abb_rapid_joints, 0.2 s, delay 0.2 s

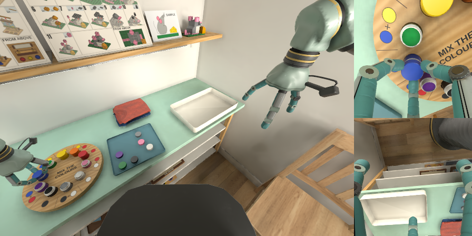R joints 111 56 -82 108 -125 141 91, 423 -305 1114, 0 0 -100, 0 100 0, 142, tips 0 -82 147, 71 41 147, -71 41 147. L joints 76 92 -93 96 -117 87 -83, 327 596 842, 0 0 -100, 48 -88 0, 31, tips 0 22 146, 21 -12 146, -21 -11 146. Torso joints 340. Base. Camera 107 0 1379, 72 -1 -69, -1 -100 0
T_ROB_R: MoveAbsJ [110.6,56.4,-82.1,108.0,-125.5,141.4,90.9], vmax, fine, tool0;
T_ROB_R: g_MoveTo 142.1;
T_ROB_R: Set_thumb [0.0,-81.8,146.7];
T_ROB_R: Set_index [70.7,40.8,146.7];
T_ROB_R: Set_middle [-70.7,40.8,146.7];
T_ROB_L: MoveAbsJ [76.2,92.0,-92.7,95.7,-116.8,87.3,-83.0], vmax, fine, tool0;
T_ROB_L: g_MoveTo 30.5;
T_ROB_L: Set_thumb [0.0,22.4,145.7];
T_ROB_L: Set_index [20.7,-12.4,146.3];
T_ROB_L: Set_middle [-20.7,-10.7,145.7];
Set_torso [340.4];
Set_base [0.0,0.0,0.0];

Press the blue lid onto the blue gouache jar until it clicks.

T_ROB_L: MoveAbsJ [75.4,91.7,-93.4,95.3,-116.1,85.3,-82.3], vmax, fine, tool0;
T_ROB_L: g_MoveTo 15.9;
T_ROB_L: Set_thumb [0.0,5.7,138.2];
T_ROB_L: Set_index [-2.0,0.8,133.8];
T_ROB_L: Set_middle [1.7,0.9,133.7];
